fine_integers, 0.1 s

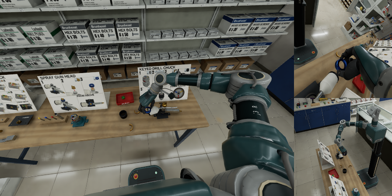R 451 -61 169, 0 0 -100, -43 90 0, 37, tips 15 18 124, 24 70 125, 5 71 125, -10 43 56, -22 42 51. Base. Head -8 52. Camera 128 -15 711, 61 -8 -79, -14 -99 0
45112,-6096,16938,-6909,30629,36,3702,1485,1843,12412,2389,7032,12523,517,7058,12517,-996,4326,5567,-2182,4153,5118,0,0,0,-1401,9085

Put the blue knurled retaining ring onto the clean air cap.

46114,-9276,18083,-11788,29234,-17,2188,1785,5543,11112,2140,5118,11925,517,5258,11717,-1019,4375,5536,-2137,4114,5163,0,4,3,-1397,9085
